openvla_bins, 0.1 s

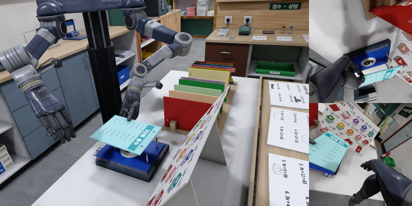R -289 79 669, 6 87 49, 77 27 -58, 96, tips 15 -12 123, 21 106 124, 4 106 125, -13 107 122, -28 104 102. L -96 67 827, -14 47 -87, 10 -87 -49, 0, tips 15 -39 124, 17 -52 125, 6 -45 62, -10 -43 56, -22 -42 51. Base. Camera 562, -6 -87 -48

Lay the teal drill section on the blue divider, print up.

128 128 128 128 128 128 255 128 128 128 128 128 128 128 128 128 128 128 128 128 128 128 129 130 129 130 124 129 0 128 128 128 128 128 128 128 128 128 128 128 128 128 128 128 128 128 128
